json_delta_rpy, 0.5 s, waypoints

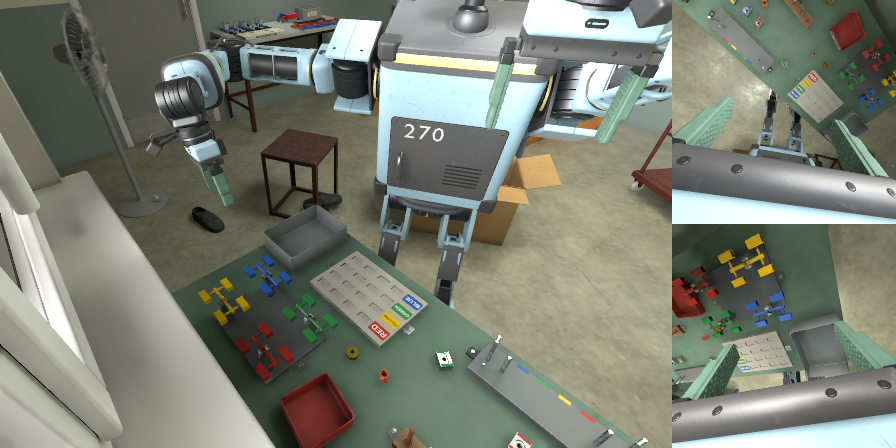R 362 -465 1051, 7 24 -97, -62 -75 -23, 110. L 474 98 1338, -1 0 -100, 0 -100 0, 110. Base. Camera 921 -23 1509, -74 -22 -64, -29 96 1

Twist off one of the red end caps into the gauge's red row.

{"right": {"position": {"x": 69.0, "y": 83.1, "z": -90.7}, "rotation": {"roll": -13.8, "pitch": 3.9, "yaw": 6.5}}, "left": {"position": {"x": -0.5, "y": -0.1, "z": 0.7}}, "base": {"forward": -0.1, "left": 0.3, "turn_left": 0.0}}
